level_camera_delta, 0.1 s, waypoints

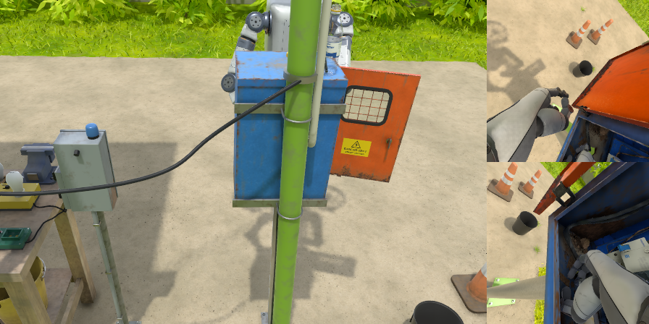R 191 1029 1335, -8 96 -26, 89 -5 -46, 8, tips 17 30 106, 18 64 108, 6 43 74, -10 40 66, -21 39 60. L 276 882 1484, 9 45 -89, -59 -69 -41, 0, tips 33 -78 94, 29 -110 121, 6 -40 64, -10 -37 59, -22 -38 55. Camera 2029, 2 57 82, 100 -3 0

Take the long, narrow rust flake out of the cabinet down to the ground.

R500504499500500501494t500504501i500495500m500500500r500500499l500500500 L500500499t499500500i500500500m499500500r500500500l500500500
